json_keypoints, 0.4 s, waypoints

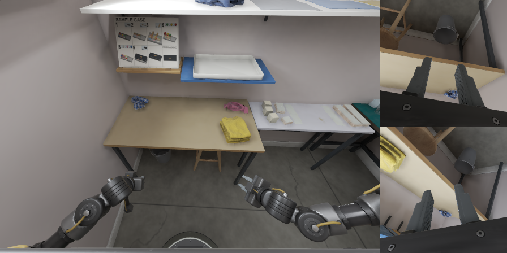R 390 -250 958, 67 22 -71, -71 47 -52, 32. L 403 252 960, 54 4 -84, 1 100 6, 36. Base. Head 0 48. Camera 129 0 1637, 67 0 -74, 0 -100 0
{"right": {"points": [310.2, -276.6, 1043.6, 408.7, -261.9, 971.8, 371.8, -237.6, 944.8]}, "left": {"points": [338.8, 246.8, 1061.6, 403.6, 279.6, 962.0, 402.8, 223.7, 958.9]}, "base": [0.0, 0.0, 0.000], "head": [0.001, 0.839]}

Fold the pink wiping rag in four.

{"right": {"points": [309.2, -276.9, 1043.5, 407.8, -263.0, 971.7, 371.0, -238.4, 944.7]}, "left": {"points": [339.7, 245.7, 1061.5, 404.5, 278.5, 962.0, 403.7, 222.7, 958.8]}, "base": [0.0, 0.0, 0.042]}
